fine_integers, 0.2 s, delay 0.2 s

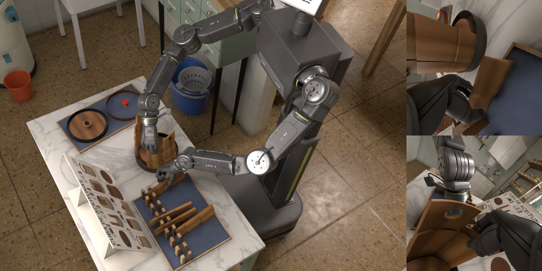R 578 -26 166, 0 11 -99, 34 94 10, 0, tips 13 31 103, 20 44 106, 5 44 105, -9 36 47, -18 35 43. L 574 77 55, 44 41 -80, -30 91 31, 21, tips 12 -23 105, 20 -56 105, 5 -56 105, -8 -34 55, -18 -33 50. Base. Camera 836 906 1637, -26 -52 -82, -92 38 6
57796,-2618,16561,-5351,-30674,-1658,0,1286,3120,10347,2002,4390,10560,531,4359,10503,-859,3601,4664,-1830,3485,4251,57413,7718,5480,-2858,25587,5174,2063,1248,-2277,10486,1968,-5591,10524,527,-5610,10541,-815,-3372,5550,-1800,-3273,4990,0,0,0

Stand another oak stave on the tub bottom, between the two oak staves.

57810,-2601,16651,-5352,-30687,-1654,0,1283,3005,10351,2007,4514,10570,499,4474,10519,-869,3622,4633,-1796,3485,4253,57388,7749,5582,-2871,25585,5196,870,1248,-2877,10486,1968,-5091,10524,527,-5110,10541,-816,-3374,5564,-1768,-3279,4922,-3,2,2
